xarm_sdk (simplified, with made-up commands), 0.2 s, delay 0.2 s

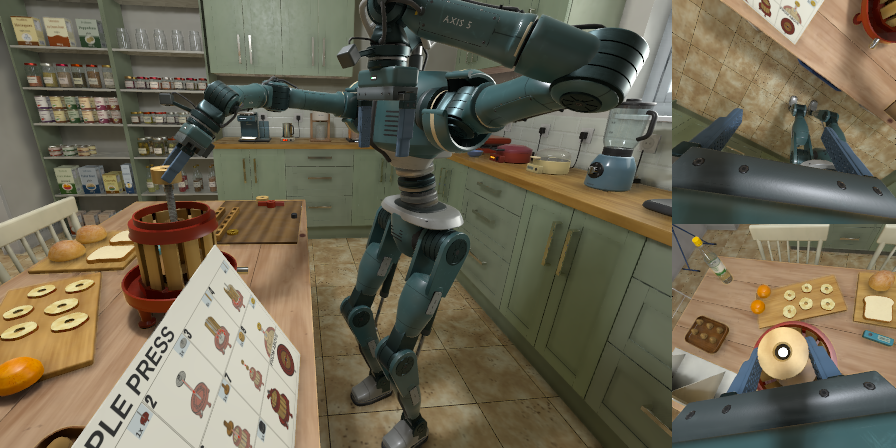R 682 -6 333, 65 8 -75, 12 -99 0, 58. L 329 307 420, 0 0 -100, 0 -100 0, 110. Base. Camera 658 796 490, -41 -84 -35, -90 44 2
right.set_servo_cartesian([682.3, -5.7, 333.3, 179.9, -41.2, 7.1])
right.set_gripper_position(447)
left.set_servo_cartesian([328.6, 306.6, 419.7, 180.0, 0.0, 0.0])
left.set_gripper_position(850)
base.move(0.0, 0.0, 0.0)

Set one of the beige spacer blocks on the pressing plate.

right.set_servo_cartesian([681.0, -5.3, 263.8, 180.2, -40.8, 7.2])
right.set_gripper_position(370)
base.move(-0.1, 0.0, 0.0)
